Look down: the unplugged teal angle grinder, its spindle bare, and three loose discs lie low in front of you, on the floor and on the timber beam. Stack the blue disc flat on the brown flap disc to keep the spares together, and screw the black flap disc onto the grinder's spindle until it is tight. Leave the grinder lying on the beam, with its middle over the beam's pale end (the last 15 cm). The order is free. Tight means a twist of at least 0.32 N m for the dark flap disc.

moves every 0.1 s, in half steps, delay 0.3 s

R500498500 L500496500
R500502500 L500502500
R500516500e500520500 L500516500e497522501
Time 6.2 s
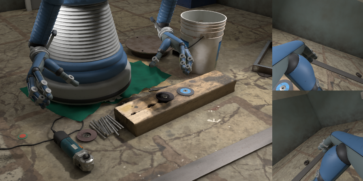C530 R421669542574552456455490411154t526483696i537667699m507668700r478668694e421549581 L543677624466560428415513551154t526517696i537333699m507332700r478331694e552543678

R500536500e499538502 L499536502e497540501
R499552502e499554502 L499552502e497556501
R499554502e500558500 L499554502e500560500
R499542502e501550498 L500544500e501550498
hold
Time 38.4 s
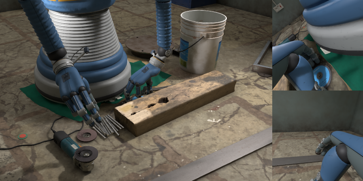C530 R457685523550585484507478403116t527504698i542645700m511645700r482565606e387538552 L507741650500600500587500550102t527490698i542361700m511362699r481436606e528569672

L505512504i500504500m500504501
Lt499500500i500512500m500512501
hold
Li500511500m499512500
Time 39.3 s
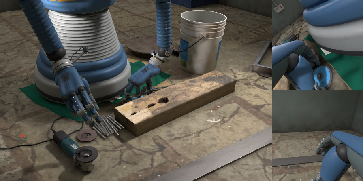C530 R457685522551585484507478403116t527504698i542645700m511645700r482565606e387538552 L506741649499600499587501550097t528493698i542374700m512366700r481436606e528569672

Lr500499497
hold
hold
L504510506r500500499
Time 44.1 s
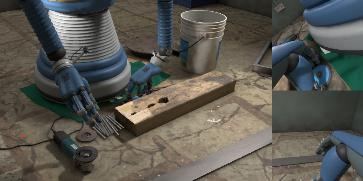C530 R457685522551585484507478403116t527504698i542645700m511645700r482565606e387538552 L508741651499600500586501551088t526482698i542368700m511368699r482435601e530568673

hold
Lr500498497
L499500502
L501504503
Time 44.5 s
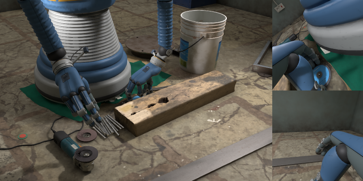C530 R457685522551585484507478403116t527504698i542645700m511645700r482565606e387538552 L508741651499600500586501551088t526482698i542368700m511368699r482434595e530568673

L501508503
L503512503
L503512505
L503514505
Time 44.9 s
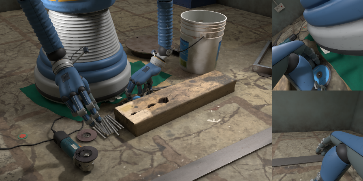C530 R457685522551585484507478403116t527504698i542645700m511645700r482565606e387538552 L508741651499600500586501551088t526482698i542368700m511368699r482432592e530569673

hold
hold
hold
hold
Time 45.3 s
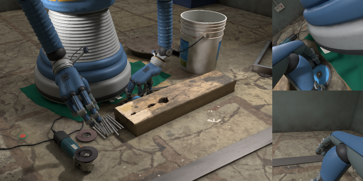C530 R457685522551585484507478403116t527504698i542645700m511645700r482565606e387538552 L508741651499600500586500551088t526482698i542367700m511368699r482432592e530569673

Lr500500502
Lr500501503
L503512505r500501504
L501510504r500501503
L501506504r500501502
L499504502
L499502502
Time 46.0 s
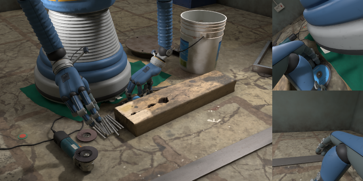C530 R457685522551585484507478403116t527504698i542645700m511645700r482565606e387538552 L508741651499600500586501551088t526482698i542367700m511368699r482433596e530569673

L497500501
L497498501
L497496501
L497494501r500500501
L500492500
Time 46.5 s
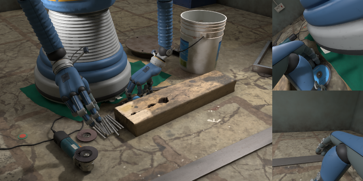C530 R457685522551585484507478403116t527504698i542645700m511645700r482565606e387538552 L508741651499600500586501551088t526482698i542368700m511368699r482434597e530569673

L500490500t501495500
L500488500t501494500m500502500
L499486502i500503500m500503500
Lt500495500i500503500m500503500
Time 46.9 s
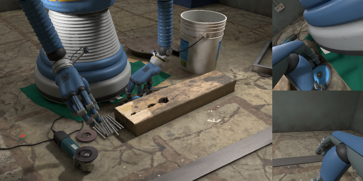C530 R457685522551585484507478403116t527504698i542645700m511645700r482565606e387538552 L508740651499600500586501551085t526480698i542369700m511369699r482434598e531568672

L499492502t500495499i500504499m500504499r500500499
Lt500494499i500505499m500505499r500499498
Lt500499500i500504500m500503500r500501508
Lt500499500i500501500
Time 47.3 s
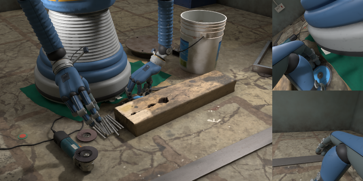C530 R457685522551585484507478403116t527504698i542645700m511645700r482565606e387538552 L508739651499600499586501551075t527474698i542373700m511373699r482434598e532566671

Lt500494500i500503500m500503500r500501503
Rt501501500i500502500 Lt500499500i500501500m500501500r500500502
Rt531509502i501516497m500508501r500499503 Lt500496500i500504500m500503500r500500498
Rt572554491i502544486m500535499r499501530 Lt500493499i499505500m500505499r500500495
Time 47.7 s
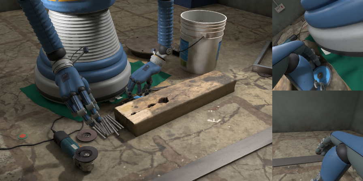C530 R457685522551585484507478403116t527504698i542645700m511645700r482565606e387538552 L508738651499600500586501551067t527470698i542377699m511377699r482435605e531566671

Rt586595464i503561472m499569485r494548578 Lt500492499r500500495
Rt552620436i503559463m497577470r489631567 Li500503500r500500495
Rt494609431i502534473m497556467r489657511 Lm500501500r500499495
Ri501515485m498524481r494611466
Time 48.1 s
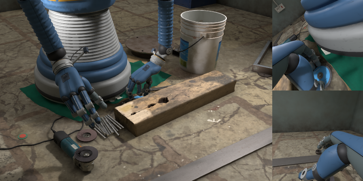C530 R457685522551585484507478403107t602555688i544691686m511686698r480569649e387538552 L508739651499600500586501551055t527463697i541382699m511382698r482435600e531566671

Rt473528484i501507492m500510490 Lr500499496
Rt487507499r500510489 Lr500499496
Rt494503499 Lt499508501i500498500m500499501r499500500
Rm500501499r500501499 Lt499512501i500494500m500494501r500501509
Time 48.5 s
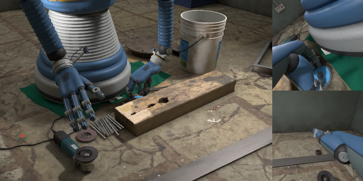C530 R457685522551585484507478403046t596664619i547728655m508743664r469730657e387538552 L508739651499600500586501551052t527461697i541383699m511383698r482434594e531566671

Rt501500499
Rt501500500 Lr500501509
Rt499500500 Lr500501506
R501496504499498502500t498500500 L501488503t500506500i500494500m500495500r500500504
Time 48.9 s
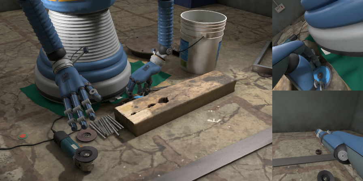C530 R457685522551585484507478403046t593665618i547729654m508745663r469732655e387538552 L508739651499600500586501551068t526472698i541378699m511377699r482435602e531566671

R502496513499490504500t501500500 L505470504t500515500i500486500m500486500
R504496525499480508500t497502500 L512448508t500506500i500495500m500495500
R507496536497468514500t493503500 L520434515503500499500t500509500i500491500m500491500
R508498547496458518500t498501500 L531432527507500498500t500514500i500486500m500487500
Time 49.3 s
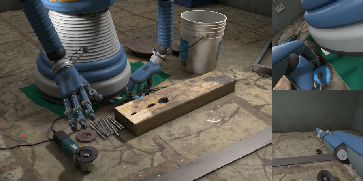C530 R457685523550585485508478403047t596664618i547729654m508745663r469731655e387538552 L508738651499600500586501551082t526479698i542371699m511371699r482435607e532565671

R508498553497454520500 L547444543515502494500t500522500i500481500m500478500
R507498555497452520500t501500500 L566458560524502491500t501522500i500476500m500476500
R508498558497450520500t501499500 L582472571529502489500
R510498558497450520500t498500500 L588478578532502485500t500509500m500492500
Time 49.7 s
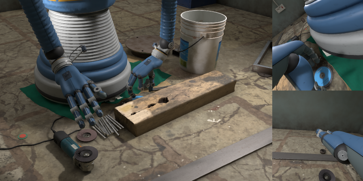C530 R458686530545589494531478408046t594665618i547729654m508745663r469731655e389534551 L513728655502600502586497551125t526500698i542350700m511349700r482435607e539554666

R512498559497450522500t495502500 L591482581533502484500e487480475
R510498558497450522500t491504501 L591482581533504484500t500502500e482486477
R512498559497450522500t497501500 L593484582534504482500e478494478
R512498559497450522500 L591484581535502482500
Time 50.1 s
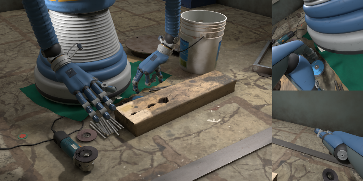C530 R459686538537593502553480418047t595664618i547729654m508745663r469731655e394528550 L524725666508598516586486549150t526513698i542337700m511337700r482435607e539549662

R512498559497452520500 L592484579534502482500
R511500561497452522500t501500500 L585486575531502483500
R512498559497452520500 L573488564526502485500
R511500561497450522500 L556490548521502488500
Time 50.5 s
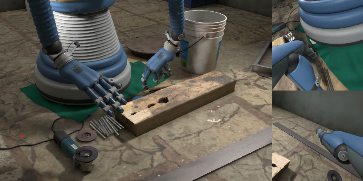C530 R460687548525596508575486435046t592665618i547729654m508745663r469731655e401523551 L538723679515594531585471544150t526513698i542337700m511337700r482435607e537547660

R513498561497450522500 L534492530
R511500563497450522500 L518494516508502494500
R513500563497450522500
R513500561497452522500
